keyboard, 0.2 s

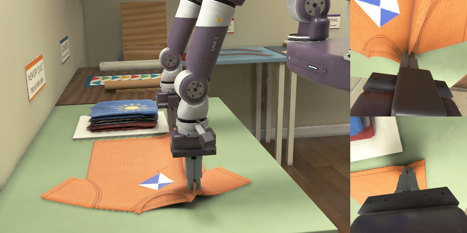R -18 418 1329, 1 100 0, 99 -1 12, 4. L 30 416 904, 0 100 0, 99 0 12, 5. Base. Camera 456, -1 27 96, 100 3 0

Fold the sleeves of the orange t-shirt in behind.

R> r17 s1 x4 L> d1 r16 s1 z2
